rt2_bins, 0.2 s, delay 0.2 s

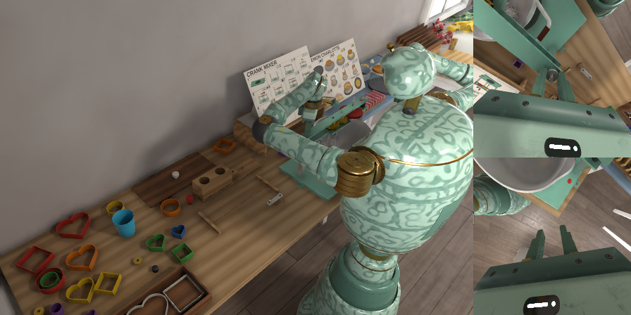R 256 -420 1118, -1 2 -100, 71 -71 -2, 31. L 405 -18 1079, 0 0 -100, -51 86 0, 22. Base. Camera -286 975 1943, 57 -51 -65, -67 -75 0

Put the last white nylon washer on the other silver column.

0 128 128 128 128 128 128 184 127 128 127 128 128 128 254 128 128 128
